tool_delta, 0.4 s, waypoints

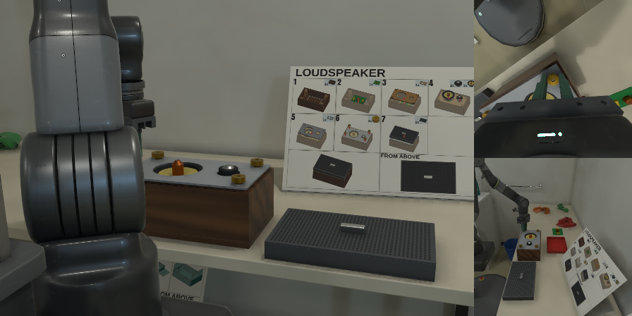R -198 257 921, 0 100 0, -69 0 72, 23. Base. Camera 381, 0 26 97, 100 1 0

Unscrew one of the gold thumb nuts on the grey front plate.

R500500500500500411514 B501500500
